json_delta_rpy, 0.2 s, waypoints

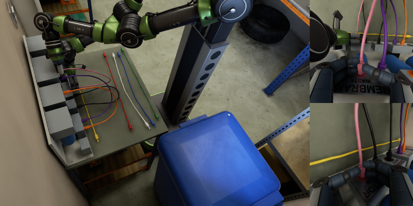R 609 -91 44, 7 60 -80, -3 80 60, 4, tips 0 -10 126, 12 10 130, -12 13 132. L 645 -67 241, 3 0 -100, 4 100 0, 4, tips 0 10 125, 12 -11 132, -12 -13 131. Base. Camera 639 678 1084, -33 -42 -84, -89 43 14

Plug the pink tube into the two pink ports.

{"right": {"position": {"x": 0.3, "y": -0.1, "z": 0.9}, "rotation": {"roll": 0.1, "pitch": -0.2, "yaw": 0.1}, "grip": 0.00, "thumb": {"thumb_x": 0.0, "thumb_y": 8.5, "thumb_z": -6.0}, "index": {"index_x": 0.0, "index_y": -8.0, "index_z": -5.5}, "middle": {"middle_x": 0.0, "middle_y": -10.5, "middle_z": -8.0}}, "left": {"position": {"x": -0.1, "y": 0.0, "z": 0.7}, "rotation": {"roll": 0.0, "pitch": 0.0, "yaw": 0.1}, "grip": 0.00, "thumb": {"thumb_x": 0.0, "thumb_y": -8.0, "thumb_z": -5.0}, "index": {"index_x": 0.0, "index_y": 9.5, "index_z": -8.0}, "middle": {"middle_x": 0.0, "middle_y": 10.5, "middle_z": -7.0}}, "base": {"forward": -0.4, "left": 0.0, "turn_left": 0.0}}
